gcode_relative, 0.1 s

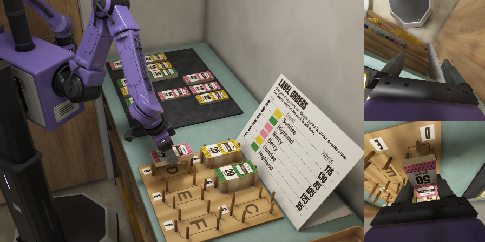R 113 -571 953, 28 -19 -94, 57 82 0, 57. L 310 130 935, 0 0 -100, 26 97 0, 94. Base. Camera -640 -1158 1831, 64 46 -62, 58 -81 0

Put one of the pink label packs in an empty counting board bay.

T1 G91 G1 X0.2 Y-0.1 Z-1.7 A0.0 B0.0 C0.0 S47.2
